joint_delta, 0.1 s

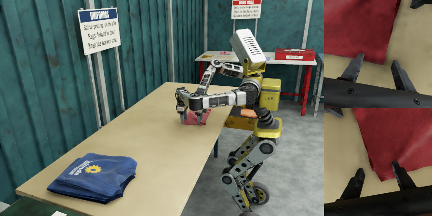R joints 108 -15 -115 82 110 -66 87, 359 127 852, 5 -4 -100, 5 -100 4, 57. L joints 86 34 -93 90 91 -85 -121, 471 134 851, -6 -4 -100, -5 100 -4, 57. Torso joints 346. Base. Camera -108 1711 1620, 40 -84 -37, -91 -41 -5

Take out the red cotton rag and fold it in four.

R492496494492496503500500 L494501498496496505490500 B500500500
